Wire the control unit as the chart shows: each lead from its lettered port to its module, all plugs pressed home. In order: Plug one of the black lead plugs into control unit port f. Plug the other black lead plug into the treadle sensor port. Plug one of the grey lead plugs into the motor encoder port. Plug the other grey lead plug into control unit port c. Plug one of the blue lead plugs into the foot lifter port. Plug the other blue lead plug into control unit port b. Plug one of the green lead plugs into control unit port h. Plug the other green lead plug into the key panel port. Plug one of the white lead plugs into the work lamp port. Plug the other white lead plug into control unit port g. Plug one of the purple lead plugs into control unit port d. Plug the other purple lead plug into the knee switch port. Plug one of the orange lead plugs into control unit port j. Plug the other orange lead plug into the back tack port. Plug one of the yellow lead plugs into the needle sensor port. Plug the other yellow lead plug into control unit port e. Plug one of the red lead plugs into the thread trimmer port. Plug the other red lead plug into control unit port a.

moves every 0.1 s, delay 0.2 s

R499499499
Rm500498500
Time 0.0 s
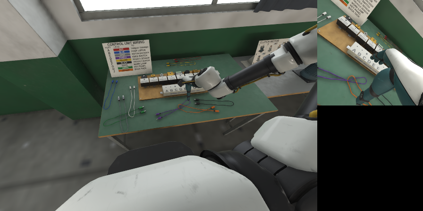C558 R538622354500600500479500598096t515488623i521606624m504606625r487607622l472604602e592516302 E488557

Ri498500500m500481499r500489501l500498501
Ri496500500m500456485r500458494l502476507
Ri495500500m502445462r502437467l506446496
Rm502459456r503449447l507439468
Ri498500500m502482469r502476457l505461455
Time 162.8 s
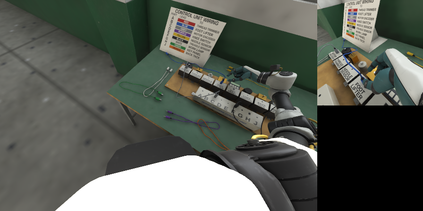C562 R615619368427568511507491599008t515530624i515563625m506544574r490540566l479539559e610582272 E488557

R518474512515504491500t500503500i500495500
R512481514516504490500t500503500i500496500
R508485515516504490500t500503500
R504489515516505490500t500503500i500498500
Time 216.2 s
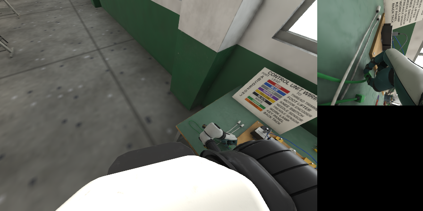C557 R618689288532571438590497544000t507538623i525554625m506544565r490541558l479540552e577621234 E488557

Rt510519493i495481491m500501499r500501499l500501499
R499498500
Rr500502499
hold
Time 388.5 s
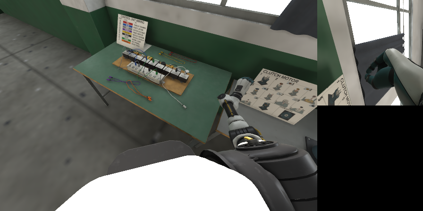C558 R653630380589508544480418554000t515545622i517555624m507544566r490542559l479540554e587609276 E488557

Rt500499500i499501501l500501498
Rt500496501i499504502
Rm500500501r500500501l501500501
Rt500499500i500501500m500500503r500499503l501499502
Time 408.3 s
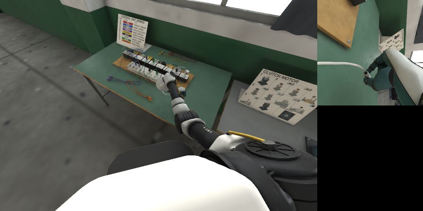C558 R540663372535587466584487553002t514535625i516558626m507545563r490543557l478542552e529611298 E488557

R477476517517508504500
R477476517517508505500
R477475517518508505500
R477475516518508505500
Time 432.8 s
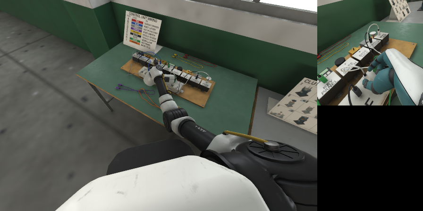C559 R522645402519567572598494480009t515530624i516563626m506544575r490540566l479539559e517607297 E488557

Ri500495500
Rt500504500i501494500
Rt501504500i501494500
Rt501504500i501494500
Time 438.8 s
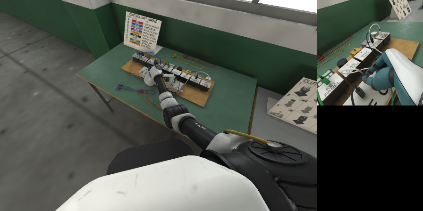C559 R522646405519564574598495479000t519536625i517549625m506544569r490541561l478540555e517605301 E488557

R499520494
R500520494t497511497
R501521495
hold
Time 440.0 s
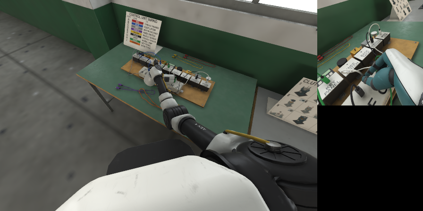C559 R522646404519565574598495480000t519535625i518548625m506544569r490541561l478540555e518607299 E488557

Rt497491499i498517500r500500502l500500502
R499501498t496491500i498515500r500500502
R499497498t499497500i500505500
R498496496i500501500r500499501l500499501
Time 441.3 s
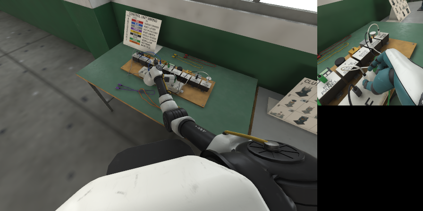C559 R522646401519567572598494480013t515527624i515567625m506544574r490540566l479539560e517607297 E488557

Rt500504500i500495500
Ri500495500
Rt500504500i501495500
Rt500504500i501495500
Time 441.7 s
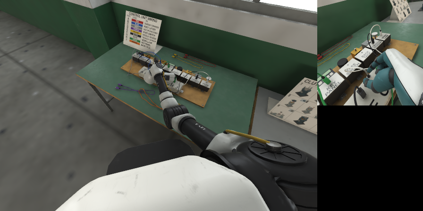C559 R522644404519567572598494480004t515533624i516559626m506544574r490540566l479539560e518606299 E488557

Rt500504500i501495500
Rt500504500i501495500
Rt500501500i500498499
Rt501510497i502489496m500500499r500500499l500500499
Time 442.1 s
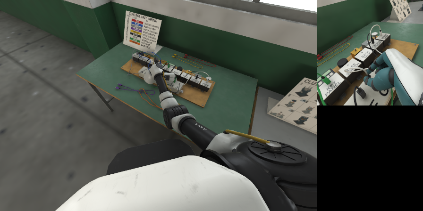C559 R522644404519567572598494480000t515536624i516555626m506544574r490540566l479539560e518606299 E488557

Rt502518493i503481492m500500497r500500497l500500497
Rt502523491i504477490
Rm500500497r500500497l501500497
Rm500500497r500500497l501501498
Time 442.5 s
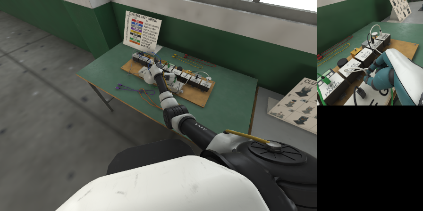C559 R522644404519567572598494480000t515537624i517553626m506544572r490540564l479539558e518606299 E488557

Rt502516494i503484493m500500497l501501498
R499501498t501510497i502490496m500500497r500500497l500500498
R499504497m500500497l500500498
R499506496t501511497i502489496m500500497r500501497l500500498
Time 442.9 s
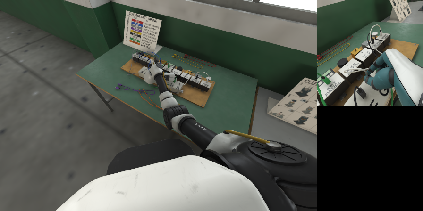C559 R522644404519567572598494480000t515537624i517552626m506544569r490540561l479540555e518606299 E488557

R499508496t501513496i502487495m500500497l500501498
R499511496t500516495i502484494m500500497r500501498l500501498
R499512497t500517494i502482493m500501498r499501498
R500513497t500519492i503480491m500501498l500501499
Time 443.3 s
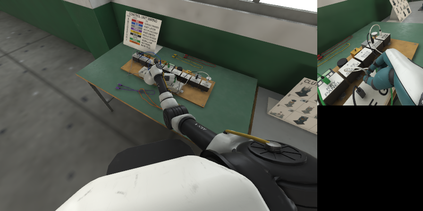C559 R522645404519566573598494480000t517537624i517553626m506544565r490541558l479541553e518606299 E488557

R499514497t499521492i503478490r500501499l500501499
R500513498t499521491i502477489r500502499
R499513497i503480490
R498514496
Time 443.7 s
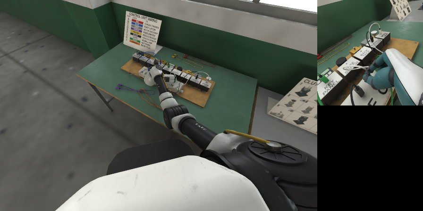C559 R523647404519566573598494479000t519540624i518550625m506545563r490542556l478542551e518605300 E488557

R498516496
R498517496
R498518496
hold
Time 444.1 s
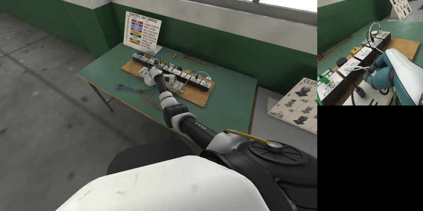C559 R523647405519565574598494479000t520540624i517549624m506545563r490543556l478542551e518604301 E488557

R498518496
hold
hold
hold
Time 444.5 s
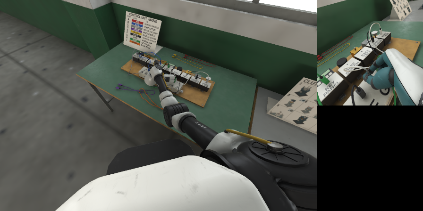C559 R523648406520565574598494479000t520542623i517547624m506545563r490543556l478542551e518604302 E488557

Rt497517493i503484492
hold
R497509493
Rt494514494i503483492
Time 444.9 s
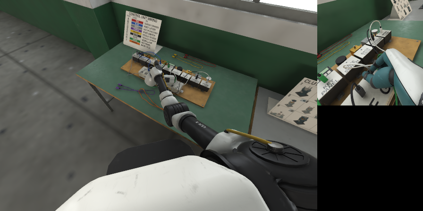C559 R523650405519566573598494479000t525544622i517548624m506545562r490543556l478542551e518604301 E488557

R498505494t493508497i502489495m500500502r500499502l500499501
R498500494t492495501i499504500m500500504r500499504l501497503
R498499495t491485502i498515501m500499510r500498508l501498507
R498499495t490483502i498516501m500500508r500499506l501499505
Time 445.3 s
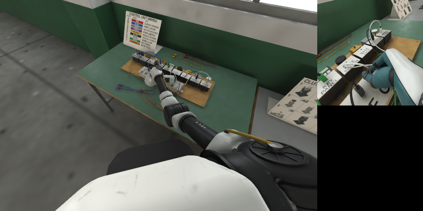C559 R523650404519567572598494480000t526543622i518550625m506545564r490542558l478541552e518604301 E488557

R498499496t489483502i498513501m500500504r500499504l500500503
R499496497t494492500m500500502r500500504l500500502
R499494496t498499500i499503500r500500505
R498492493i499503500r500500505l500500502
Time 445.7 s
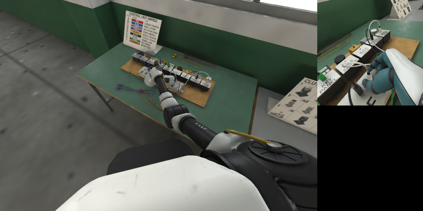C559 R523649403519567572598494480014t514525624i515565625m506544572r490540564l478539557e518605299 E488557

R497488491t501502500m500500501
R497487490i500501500r500499500
R498490493r500500498
Rm500499501
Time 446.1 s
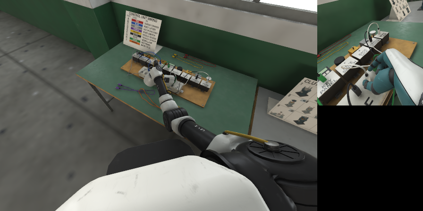C559 R522646400519567572598494480014t515527624i515567625m506544574r490540569l478539559e517608295 E488557

R499498499r500500498
hold
hold
R495490494501499499500t500505500i500495500
R490480490502498498500
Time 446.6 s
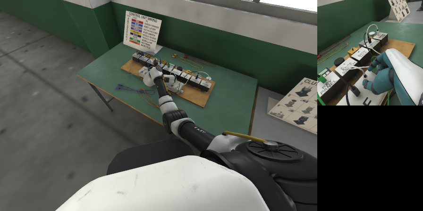C559 R522645400519567572598494480013t515527624i515567625m507543575r490540566l478539559e517609295 E488557

R486470489504495495500i500495500
R488469492505494493500t500504500i500495500
R493479495504496495500t500504500i500495500
Rt500504500i500495500
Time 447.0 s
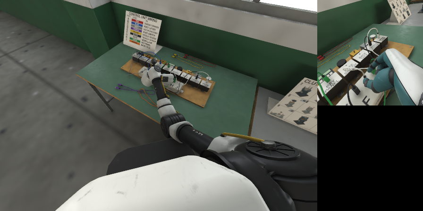C559 R518637397518564575598491484006t515532624i515562626m507543575r490540566l478539559e513612288 E488557

Rt500504500i500497500
Rt501503499i501496499m500500499
R499498499t501508498i502491497m500500498r500501498l501500498
Rt500501499i500497499m500501500r500501500l501500500
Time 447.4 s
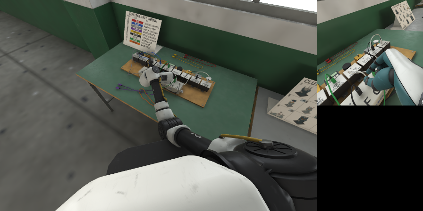C559 R517634397518561577598488486000t515536624i516556626m507543575r490540566l478539559e512613287 E488557

Rt500504499i500496499m500500499r500500499l500500499
R499498499t500502499i500498499m500500497r500500497l500500497
R499497499t501505498i501495498l500500497
Rt499498501i499504501m500500502r500500502l500500502
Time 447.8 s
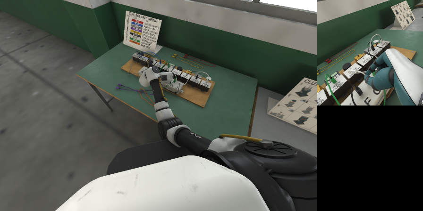C559 R517634397518561577598488486000t515539623i517552624m507544573r490540565l479539558e512613287 E488557

Rr500500502l500500502
Rr500500502
Rt500499501r500500501l500500501
hold
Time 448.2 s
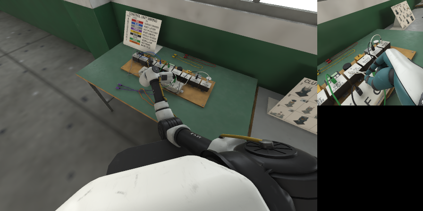C559 R517633397518561577598488486000t515537625i516556625m507543574r490540566l478539559e512613287 E488557

hold
R499497500501500499500
hold
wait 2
R503489502501499499500
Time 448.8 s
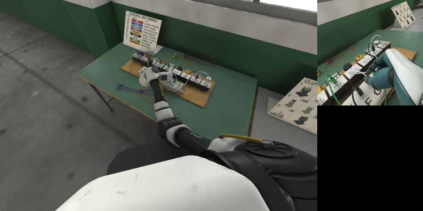C559 R517633397519561577598487486000t515537625i516556625m507543574r490540566l478539559e512612287 E488557

R507478506503498497500
R515470514506497493500
R523468519508497490500
R530467524511496487500
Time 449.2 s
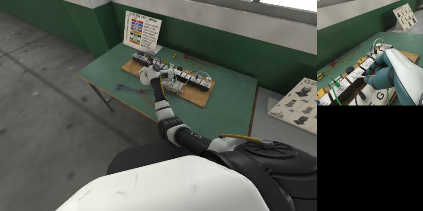C559 R520626400520557580598484488000t515537625i516556625m507543574r490540566l478539559e513612288 E488557

R533467525512495486500
R534469524512494485500
R534471521511494484500
R534473518511493483500
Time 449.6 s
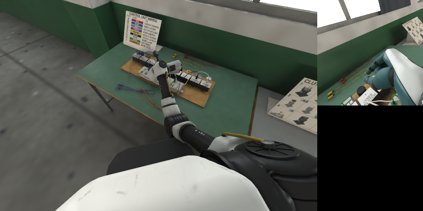C559 R535612411523538590593465491000t515537625i516556625m507543574r490540566l478539559e521612292 E488557

R534474516510493483500
R534476514509493483500
R534476512508493483500
R534479509507493483500
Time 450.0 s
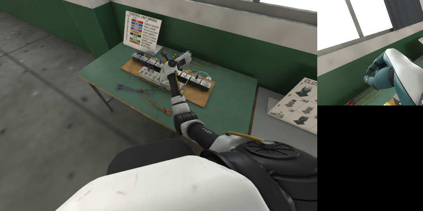C559 R547603418522522595585447493000t515537625i516556625m507543574r490540566l478539559e533613295 E488557

R535480506506493482500
R535482502505492482500
R536483497505492482500
R537485491505492482500
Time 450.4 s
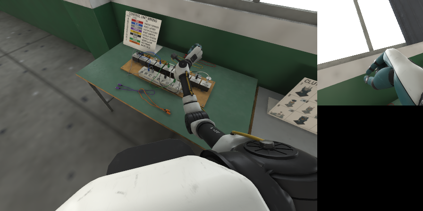C559 R561595421516510598570428496000t515537625i516556625m507543574r490540566l478539559e546613295 E488557

R535485485504493481500
R533485477504494481500
R529484470505494482500
R521483462507493482500
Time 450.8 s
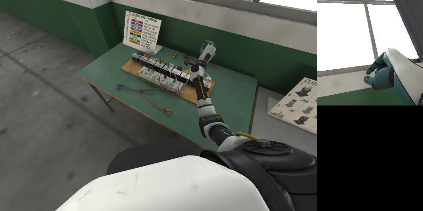C559 R575589416507502600549413498000t515537625i516556625m507543574r490540566l478539559e563614288 E488557

R512481457508492483500
R501480453509491484500
R493479452510491485500
R485481452511491486500
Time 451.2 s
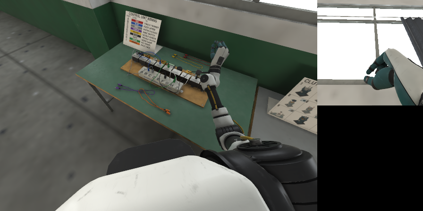C559 R580582400495492600527404493000t515537625i516556625m507543574r490540566l478539559e579615275 E488557

R480482451512490486500
R476484452512489487500
R474486453512489487500
R473489454512489487500
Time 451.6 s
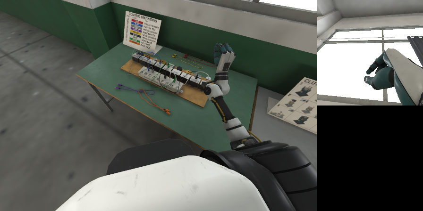C559 R571575379477479595508402480000t515537625i516556625m507543574r490540566l478539559e589612262 E488557

R472491455512489486500
R472494457512489486500
R473498459512490486500
R474502461512491485500
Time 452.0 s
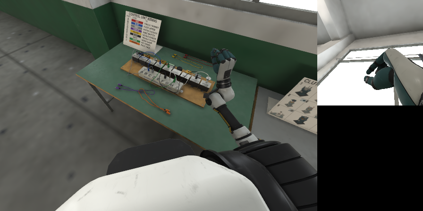C559 R561572363461472588495406468000t515537625i516556625m507543574r490540566l478539559e596609253 E488557

R475505464511491485500
R477507465511491485500
R478510467511491484500
R479514468511492484500
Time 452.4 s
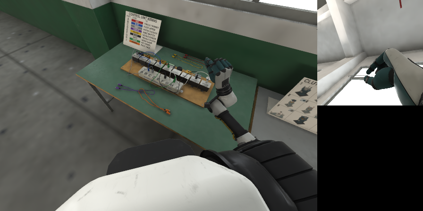C559 R550575348444470578481414453000t515537625i516556625m507543574r490540566l478539559e599606247 E488557

R480517470510492484500
R482519471510491484500
R484521472510491484500
R486525473509491484500
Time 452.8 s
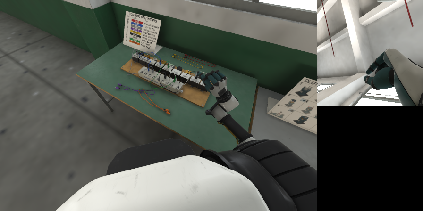C559 R542582335430474566469427439000t515537625i516556625m507543574r490540566l478539559e602603245 E488557

R487526475508492485500
R490524478507492486500
R493521482506493488500
R496516487505495491500
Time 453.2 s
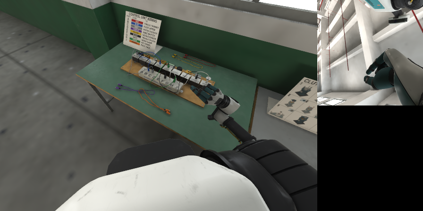C559 R536592324419483556463442428000t515537625i516556625m507543574r490540566l478539559e603601243 E488557

R497513491503496493500
hold
R498501499
R498499500501500500500
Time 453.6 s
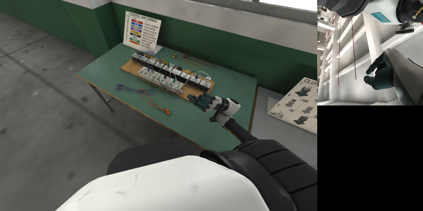C559 R535598320414489550461449423000t515537625i516556625m507543574r490540566l478539559e604601243 E488557

hold
hold
B501501500
B505504500
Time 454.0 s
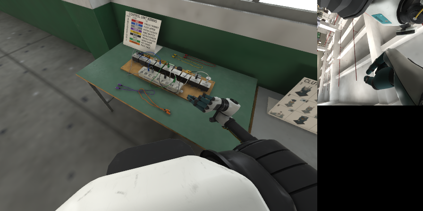C559 R535598320414489550461450423000t515537625i516556625m507543574r490540566l478539559e604601243 E488557

B510509500
B516514500
B521519500
B527523501
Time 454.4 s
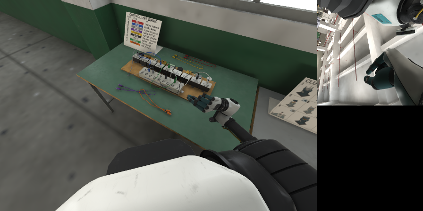C559 R534598320414489550461450423000t515537625i516556625m507543574r490540566l478539559e602601243 E488557

R498499502 B532528501
B536532500
B540535500
B544538501
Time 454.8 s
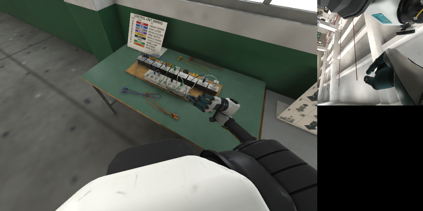C559 R534598320414489550461450423000t515537625i516556625m507543574r490540566l478539559e603601243 E488557

B548542501
B550544501
B553546501
B556549501
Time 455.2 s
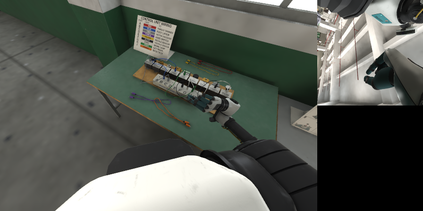C559 R535598320414489550461450423000t515537625i516556625m507543574r490540566l478539559e603601243 E488557

B556550500
B558551500
B557550501
B558550501
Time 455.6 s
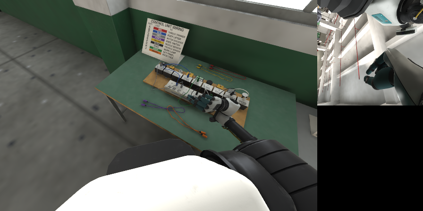C559 R535598320414489550461450423000t515537625i516556625m507543574r490540566l478539559e604601243 E488557

B557550501
B555549501
B554548501
B551545500
